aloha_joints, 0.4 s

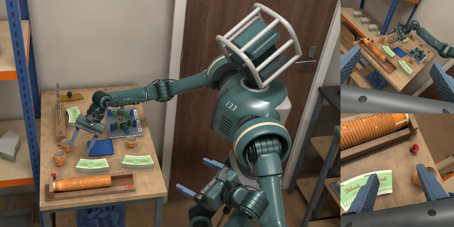R joints 54 24 -45 72 -122 67 -57, 645 -121 120, 43 41 -80, 90 -16 41, 60. L joints -8 44 65 128 -57 88 -13, 297 339 395, 60 -77 -20, -75 -63 20, 110. Torso joints 453. Base. Camera 554 1231 1287, -15 -79 -59, -99 14 7
[-0.144, 0.766, 1.128, 2.241, -0.989, 1.534, -0.225, 1.00, 0.946, 0.418, -0.780, 1.265, -2.131, 1.178, -0.991, 0.54, 0.453, 0.000, 0.000, 0.000]

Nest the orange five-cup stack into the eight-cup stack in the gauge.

[-0.144, 0.766, 1.129, 2.241, -0.989, 1.534, -0.225, 1.00, 0.905, 0.420, -0.687, 1.212, -2.112, 1.078, -0.824, 0.54, 0.453, 0.000, 0.000, 0.000]
